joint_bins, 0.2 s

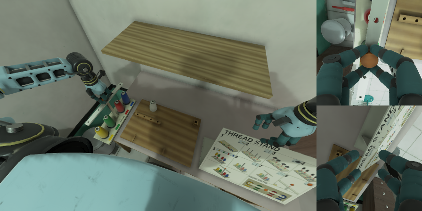R joints 79 82 -74 130 -88 95 24, 360 -300 335, 0 -1 -100, -91 -41 0, 29, tips 19 -23 131, 19 23 131, -19 23 131, -19 -23 131. L joints 47 93 -63 119 -95 75 -60, 362 402 235, 0 -1 -100, 6 -100 1, 2, tips 19 9 130, 19 -10 130, -19 -6 130, -19 7 130. Torso joints 844. Base. Head 18 58. Camera 118 21 729, 50 16 -85, 31 -95 0

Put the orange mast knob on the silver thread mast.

128 128 128 128 128 128 128 68 128 128 128 128 128 128 128 128 128 128 128 128 125 128 131 128 129 127 43 0 128 128 128 128 128 128 128 128 128 128 128 128 128 128 128 128 128 128
